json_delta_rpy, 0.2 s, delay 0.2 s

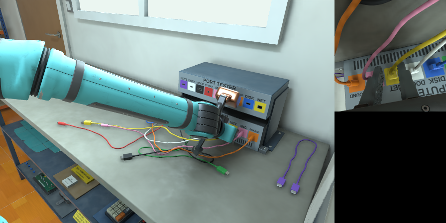R 716 -239 51, 81 0 -59, 0 100 0, 23. Base. Camera 99 -491 465, 68 57 -46, 65 -76 1

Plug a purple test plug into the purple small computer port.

{"arm": {"position": {"x": -15.7, "y": -4.1, "z": 20.0}, "rotation": {"roll": 0.0, "pitch": 1.8, "yaw": 0.0}}}
